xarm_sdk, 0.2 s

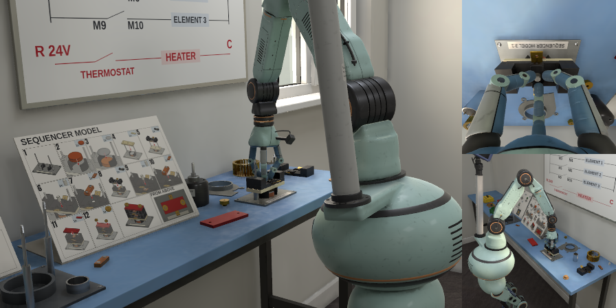R 344 -155 68, 1 0 -100, 51 86 0, 15, tips 0 -15 145, 12 8 146, -15 8 146. Base. Camera -560 1165 445, 60 -77 -19, -79 -61 -4
arm.set_servo_cartesian([343.8, -154.6, 67.9, 180.0, 0.4, 149.6])
arm.set_gripper_position(88)
arm.move_thumb(0.0, -14.7, 144.9)
arm.move_index(12.5, 7.8, 146.2)
arm.move_middle(-14.7, 7.8, 146.3)
base.move(0.0, 0.0, 0.0)

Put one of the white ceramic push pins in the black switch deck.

arm.set_servo_cartesian([343.7, -155.6, 68.9, 180.0, 0.4, 149.6])
arm.set_gripper_position(111)
arm.move_thumb(0.0, -20.7, 146.9)
arm.move_index(12.1, 7.8, 146.9)
arm.move_middle(-14.4, 8.1, 146.5)
base.move(-0.1, 0.2, 0.0)
